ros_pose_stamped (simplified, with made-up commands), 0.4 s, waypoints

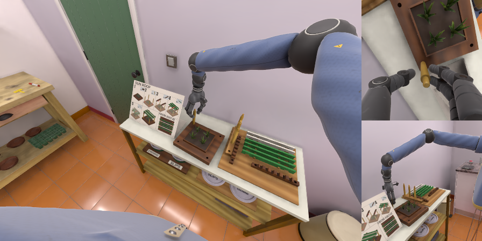R 785 265 134, -2 0 -100, -85 53 2, 30, tips 0 -27 176, 15 26 178, -15 26 178. Base. Camera 131 37 746, 63 33 -71, 46 -89 0
pose: {position: {x: 0.7848, y: 0.2652, z: 0.1339}, orientation: {x: 0.484, y: -0.875, z: -0.005, w: 0.009}}
gripper: {position: 0.0304}
thumb: {thumb_x: 0.0000, thumb_y: -0.0266, thumb_z: 0.1761}
index: {index_x: 0.0152, index_y: 0.0263, index_z: 0.1780}
middle: {middle_x: -0.0152, middle_y: 0.0263, middle_z: 0.1777}
base: {forward: 0.0000, left: 0.0000, turn_left: 0.000}

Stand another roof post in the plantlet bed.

pose: {position: {x: 0.7835, y: 0.2598, z: 0.1879}, orientation: {x: 0.484, y: -0.875, z: -0.005, w: 0.009}}
gripper: {position: 0.0306}
thumb: {thumb_x: 0.0000, thumb_y: -0.0272, thumb_z: 0.1760}
index: {index_x: 0.0152, index_y: 0.0259, index_z: 0.1780}
middle: {middle_x: -0.0152, middle_y: 0.0259, middle_z: 0.1777}
